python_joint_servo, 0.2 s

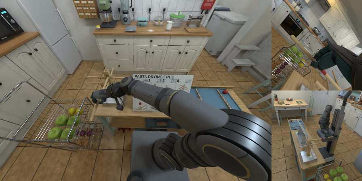R joints -45 -10 -2 126 74 39 -98, 261 368 272, 4 40 -91, 0 92 40, 6, tips 14 29 104, 17 48 105, 4 49 105. Torso joints 481. Base. Camera 15 161 687, 62 2 -78, 3 -100 0
arm.servo_j([-0.792, -0.176, -0.033, 2.192, 1.291, 0.683, -1.708])
arm.gripper.move(0.006)
arm.move_thumb(0.014, 0.029, 0.104)
arm.move_index(0.017, 0.048, 0.105)
arm.move_middle(0.004, 0.049, 0.105)
torso.move(0.481)
base.move(0.000, 0.000, 0.000)

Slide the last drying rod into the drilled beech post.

arm.servo_j([-0.795, -0.162, -0.044, 2.191, 1.335, 0.691, -1.762])
arm.gripper.move(0.000)
arm.move_thumb(0.015, 0.043, 0.099)
arm.move_index(0.016, 0.037, 0.101)
arm.move_middle(0.004, 0.045, 0.104)
